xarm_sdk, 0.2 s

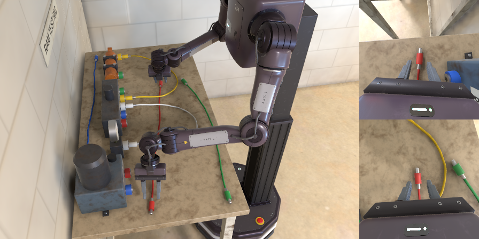R 377 -360 50, -7 -42 -90, -98 18 0, 40. L 505 349 50, 7 42 -90, 98 -17 0, 40. Base. Camera 512 1066 1088, -12 -72 -68, -99 17 -1
right.set_servo_cartesian([376.9, -360.3, 50.0, -179.9, -25.2, -100.1])
right.set_gripper_position(310)
left.set_servo_cartesian([504.8, 348.9, 50.1, 179.9, -25.4, 80.1])
left.set_gripper_position(310)
base.move(0.0, 0.0, 0.0)

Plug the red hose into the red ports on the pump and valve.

right.set_servo_cartesian([378.3, -372.2, 25.7, -179.9, -25.0, -100.1])
left.set_servo_cartesian([508.3, 359.9, 25.9, 180.3, -25.0, 79.5])
base.move(-0.1, 0.0, 0.0)
